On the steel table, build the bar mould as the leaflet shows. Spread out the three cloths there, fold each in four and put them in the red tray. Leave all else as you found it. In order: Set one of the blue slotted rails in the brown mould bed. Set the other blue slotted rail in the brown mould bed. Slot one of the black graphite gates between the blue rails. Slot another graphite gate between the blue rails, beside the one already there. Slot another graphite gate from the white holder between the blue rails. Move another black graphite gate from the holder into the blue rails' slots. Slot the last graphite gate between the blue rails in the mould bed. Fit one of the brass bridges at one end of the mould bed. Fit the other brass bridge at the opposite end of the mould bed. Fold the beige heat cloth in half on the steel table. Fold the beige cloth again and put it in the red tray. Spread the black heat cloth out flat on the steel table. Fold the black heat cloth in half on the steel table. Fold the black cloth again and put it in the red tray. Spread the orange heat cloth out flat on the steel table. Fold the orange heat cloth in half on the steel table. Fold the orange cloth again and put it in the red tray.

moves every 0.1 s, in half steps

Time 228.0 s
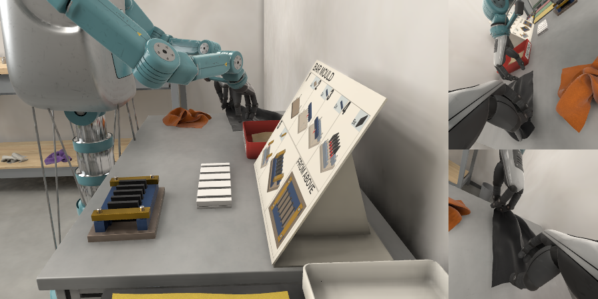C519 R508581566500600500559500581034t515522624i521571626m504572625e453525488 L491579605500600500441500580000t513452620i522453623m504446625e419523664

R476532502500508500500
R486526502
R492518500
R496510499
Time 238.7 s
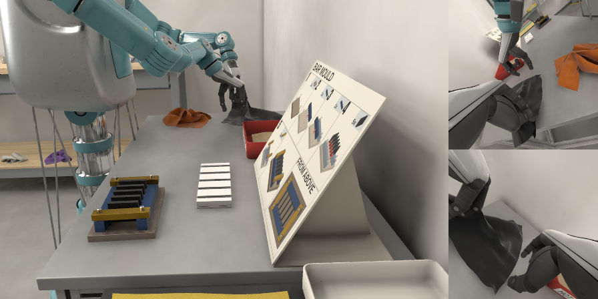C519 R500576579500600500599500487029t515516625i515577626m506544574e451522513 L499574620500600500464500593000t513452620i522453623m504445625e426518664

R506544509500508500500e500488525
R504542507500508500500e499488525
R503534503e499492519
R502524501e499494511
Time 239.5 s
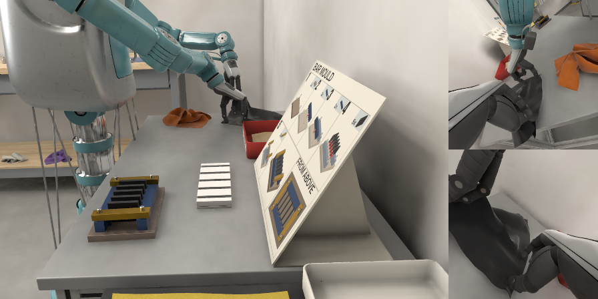C519 R501587581500600500598500482029t515516625i515577626m506544574e451519519 L499574620500600500464500593000t513452620i522453623m504445625e426518664

hold
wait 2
R500502500
R500506500
R500508500
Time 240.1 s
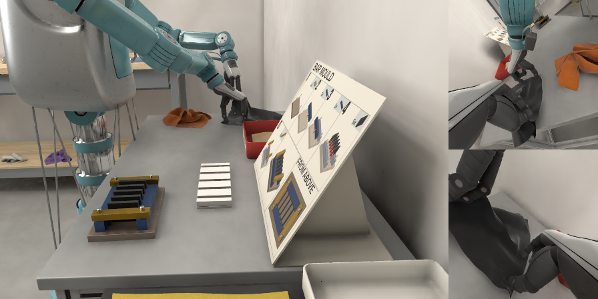C519 R501587581500600500598500482029t515516625i515577626m506544574e450519519 L499574620500600500464500593000t513452620i522453623m504445625e426518664

R500508500
L500500500
R499508498
Rt501501500
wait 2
Rt501506500i500494500
Rt501505500
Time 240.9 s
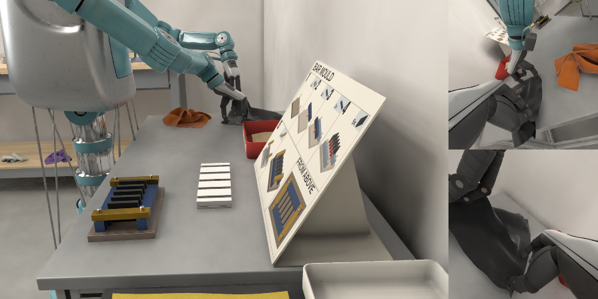C519 R501587581500600500598500482027t514517624i515575626m506544574e450519519 L499574620500600500464500593000t513452620i522453623m504445625e426518664

Rt501505500
Rt500505500i500494500
R499506498i500494500
Ri500493500
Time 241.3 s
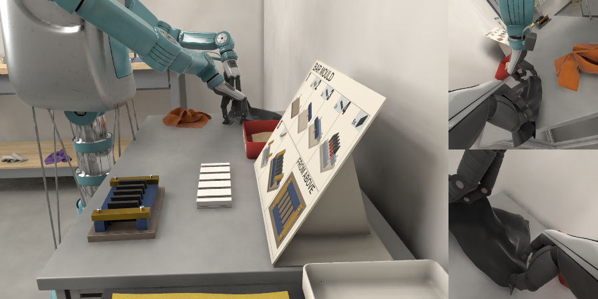C519 R501587581500600500598500482020t515521624i515570626m506544574e450519519 L499574620500600500464500593000t513452620i522453623m504445625e426518664

Rt500505500i500493500
Rt501505500i501493500
Rt501505500i501492499
R499508496t500505500i501492499
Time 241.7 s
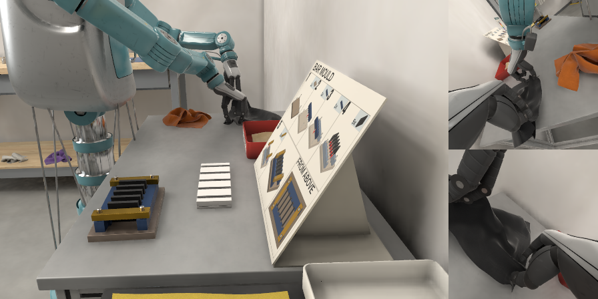C519 R501587581500600500598500482012t515525625i516562626m506544574e450519519 L499574620500600500464500593000t513452620i522453623m504445625e426518664

Rt501505500i501493500
Rt500505500i500495500
Rt500506500i500495500
Rt500506500i501493500
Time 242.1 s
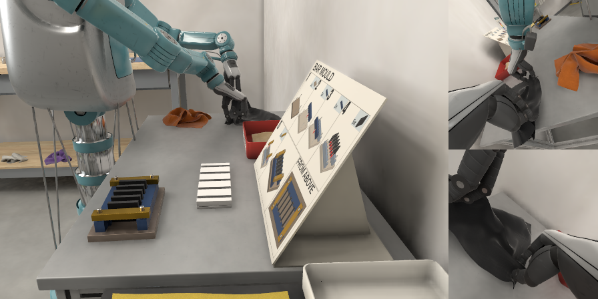C519 R501587581500600500598500482004t515530625i516556626m506544574e450520519 L499574620500600500464500593000t513452620i522453623m504445625e426518664

R501506498t501506500
Rt501506500i501494499
Rt501506500i501495499
R501508496t500507500
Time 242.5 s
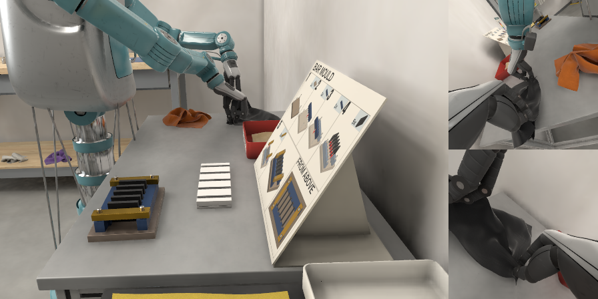C519 R501587581500600500598500482000t515535625i517551625m506544574e450519519 L499574620500600500464500593000t513452620i522453623m504445625e426518664

Rt500503499i500499500
R501508496t501515495i502487495m500500498
Rt503527489i505474488m500500497
R501506496t504535483i506468481m500500497
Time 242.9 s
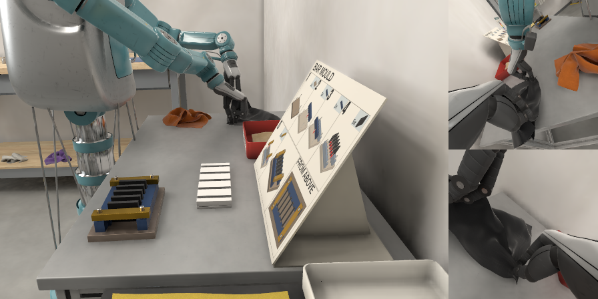C519 R501587581500600500598500482000t515536625i517549625m506544572e450519519 L499574620500600500464500593000t513452620i522453623m504445625e426518664

Rt504536483i506468481m500500497
Ri507468481m500500497
R501508498m500500497
Rm500500497
Rm500500497
Rm500500497
